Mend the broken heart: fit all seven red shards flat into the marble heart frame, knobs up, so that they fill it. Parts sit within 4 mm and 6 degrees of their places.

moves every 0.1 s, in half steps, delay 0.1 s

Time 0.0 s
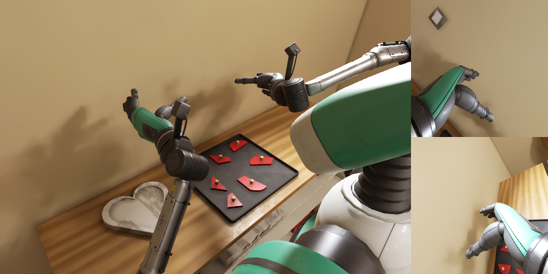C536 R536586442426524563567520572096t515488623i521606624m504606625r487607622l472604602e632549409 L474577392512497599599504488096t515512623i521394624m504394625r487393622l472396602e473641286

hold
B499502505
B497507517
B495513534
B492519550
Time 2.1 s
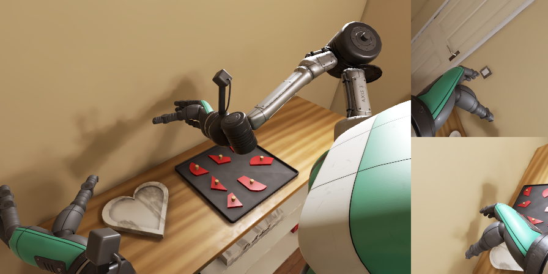C536 R480586391407524527532520593096t515488623i521606624m504606625r487607622l472604602e581549399 L443577320471497596595504530096t515512623i521394624m504394625r487393622l472396602e486641223

hold
Ri499500500m500496500
Ri497500500m500476497r500484501l500495502
Ri496500500m501449480r500456492l502471507
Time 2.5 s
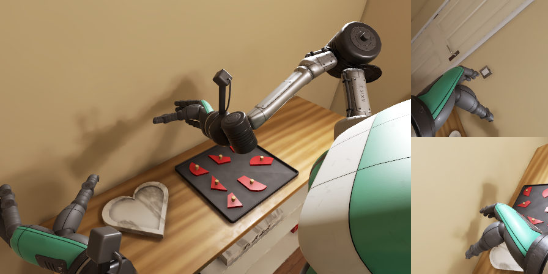C536 R480586391407524527532520593096t515488623i520606624m504599625r487603622l472603603e581549399 L443577320471497596595504529096t515512623i521394624m504394625r487393622l472396602e486641223

Ri495500500m502445456r502438465l506442491
Rm502465456r503452448l507441463
Rm501488473r502478457l505467455
Rm501497492l501493468
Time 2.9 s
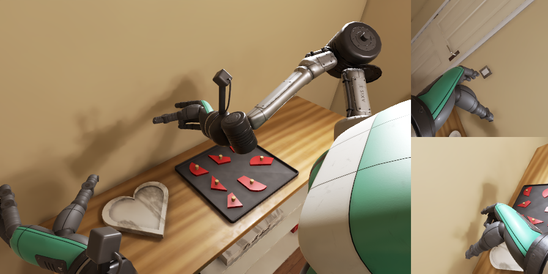C536 R480586391407524527532520593072t515488623i515605624m506545581r490540580l479539583e581549399 L443577320471497596595504529096t515512623i521394624m504394625r487393622l472396602e486641223

Rm500499495r500500495l500501489
Rr500500498
Rr500500498l500500498
Rl500500498
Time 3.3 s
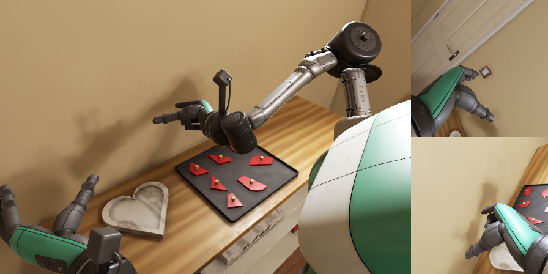C536 R480586391407524527532520593072t515488623i515605624m506544574r490539568l478539561e581549399 L443577320471497596595504529096t515512623i521394624m504394625r487393622l472396602e486641223

Rr500500498
Rl501500498
Rr500501499
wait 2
R500500500
R500506498496498499500
R497514495488498500500
R495526493478496500500
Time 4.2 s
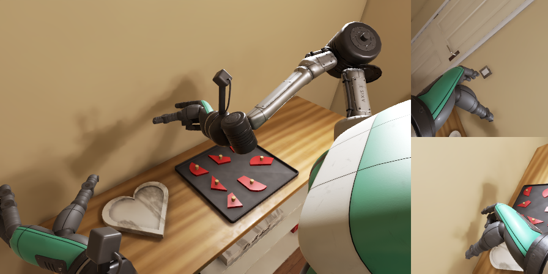C536 R480587391407525527532520592072t515488623i515605624m506544574r490540566l479539560e582549400 L443577320471497596595504529096t515512623i521394624m504394625r487393622l472396602e486641223

R494536489467494500500e510518512
R493546480457490500500e516524513
R491552470447490502500e517530517
R491556460438490505500e518540522
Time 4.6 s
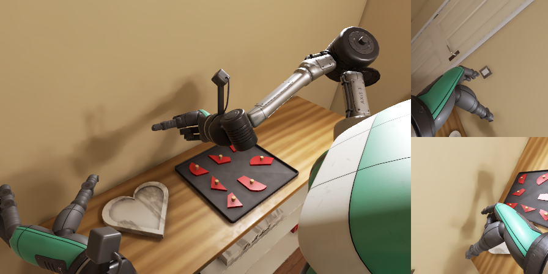C536 R479595387406530515528543586072t515488623i515605624m506544574r490540566l479539560e584554403 L443577320471497596595504529096t515512623i521394624m504394625r487393622l472396602e486641223

R491554450428490507500e522546522
R489548437419488509500e526550523
R489534427408488513500e525560521
R489518417399490516500e528568524
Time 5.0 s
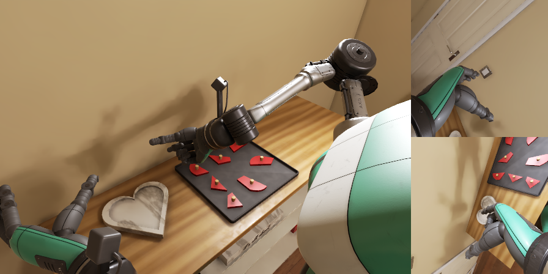C536 R477605376404526494519582555072t515488623i515605624m506544574r490540566l479539560e588563407 L443577320471497596596504529096t515512623i521394624m504394625r487393622l472396602e486641223

R488494412391494518500e528576524
R487468416382496523500e527582517
R487440428375500526500
R487412451369504528500
